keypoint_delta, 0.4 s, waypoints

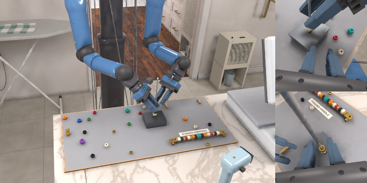R 112 822 1065, 68 71 -21, -30 0 -95, 30. L 142 842 1149, -51 71 -50, -70 0 71, 27. Base. Camera 921, 2 57 82, 100 -3 0

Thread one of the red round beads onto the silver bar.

R452501501 L500500500 B500500500
